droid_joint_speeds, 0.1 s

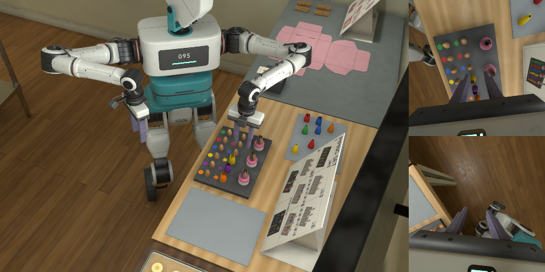R joints 124 52 -109 118 -69 88 132, 381 -220 175, 0 0 -100, -94 -34 0, 57. L joints 104 41 -100 105 99 -87 23, 449 176 113, 1 0 -100, 63 78 1, 42. Torso joints 295. Base. Camera 1446 -227 1223, -68 17 -71, 22 98 2

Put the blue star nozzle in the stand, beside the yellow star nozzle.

[0.02, -0.01, 0.02, -0.02, 0.03, 0.03, -0.01, 0.55, 0.25, 0.75, -0.11, 0.30, 0.13, -0.13, -0.89, 0.67, -0.014, 0.000, 0.000, 0.00]
